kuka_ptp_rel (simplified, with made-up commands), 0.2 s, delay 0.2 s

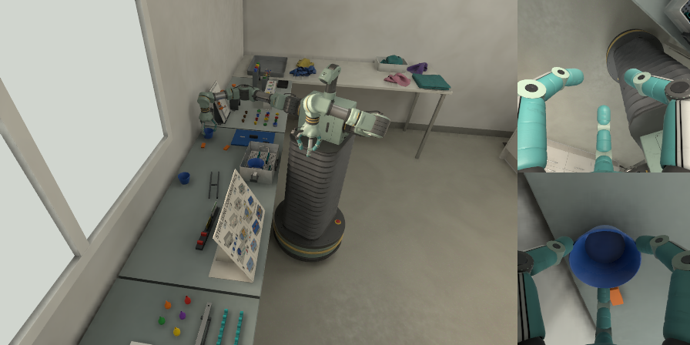R joints 112 97 -114 63 -125 105 38, 243 -764 55, 0 0 -100, 25 97 0, 78, tips 0 -46 146, 42 24 146, -41 23 146. L joints 122 25 -89 94 -105 127 -63, 441 93 344, 0 0 -100, 0 -100 0, 54, tips 0 35 146, 30 -17 146, -30 -17 146. Torso joints 324. Base. Camera 1548 558 1143, -65 -44 -63, -57 82 2

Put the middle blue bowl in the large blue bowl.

R: PTP_REL {A1 -1.03, A2 -0.23, A3 5.83, A4 0.26, A5 -5.46, A6 6.50, A7 -3.45}
R: GRIP(63.8)
L: GRIP(53.7)
